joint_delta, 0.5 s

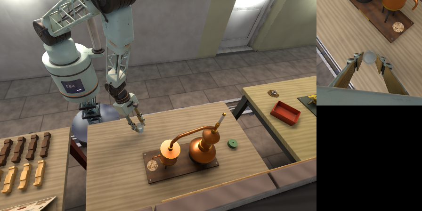R joints -39 57 140 -7 -40 3, 488 404 96, 26 31 -92, 67 -74 -5, 49. Torso joints 223. Base. Camera 1067 343 1027, -60 19 -78, 24 97 5

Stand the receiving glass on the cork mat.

R624477396246616617498 B500500500
